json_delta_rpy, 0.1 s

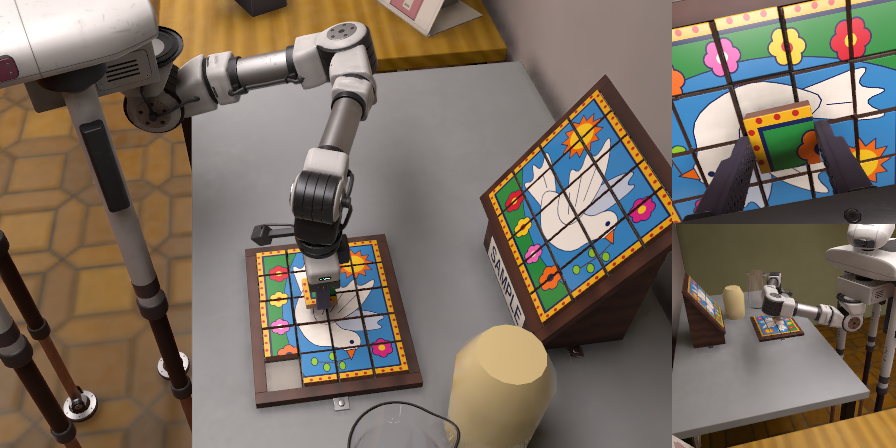R 362 -442 69, 2 8 -100, 26 96 8, 50. Base. Camera 89 -1083 960, 29 62 -73, 90 -43 -1

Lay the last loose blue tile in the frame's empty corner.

{"arm": {"position": {"x": -20.4, "y": -18.1, "z": -1.4}, "rotation": {"roll": 0.4, "pitch": -0.2, "yaw": -0.4}, "grip": 0.42}}
